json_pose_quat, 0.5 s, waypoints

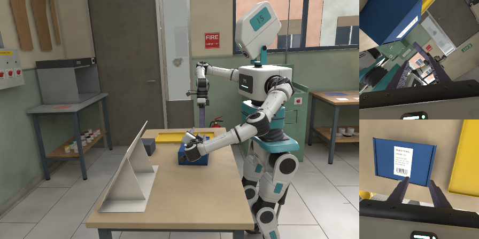R 394 -61 961, 7 21 -98, -29 -93 -22, 60. L 464 161 989, -30 -95 0, 78 -25 58, 60. Base. Camera 718 1419 1427, -12 -96 -27, -99 14 -5
{"right": {"position": [0.394, -0.061, 0.961], "rotation": [0.108, -0.982, 0.152, -0.021], "gripper": 0.060}, "left": {"position": [0.464, 0.161, 0.989], "rotation": [0.570, 0.670, 0.227, -0.417], "gripper": 0.060}, "base": [0.000, 0.000, 0.000]}

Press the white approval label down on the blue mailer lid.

{"right": {"position": [0.374, -0.123, 0.984], "rotation": [0.103, -0.983, 0.152, -0.017]}}
